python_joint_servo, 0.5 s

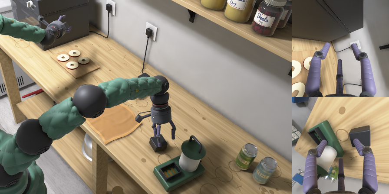R joints 6 29 18 67 -45 75 16, 589 -388 102, -11 -39 -92, 7 92 -40, 76. L joints 11 -9 62 68 -135 42 38, 671 452 225, 77 60 -20, 16 13 98, 63. Torso joints 166. Camera -87 -807 1042, 58 47 -67, 70 -70 12
right.servo_j([0.104, 0.505, 0.312, 1.161, -0.788, 1.314, 0.279])
right.gripper.move(0.076)
left.servo_j([0.194, -0.156, 1.081, 1.194, -2.356, 0.734, 0.655])
left.gripper.move(0.063)
torso.move(0.166)

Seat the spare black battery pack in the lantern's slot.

right.servo_j([0.174, 0.524, 0.262, 1.144, -0.572, 1.251, -0.212])
right.gripper.move(0.086)
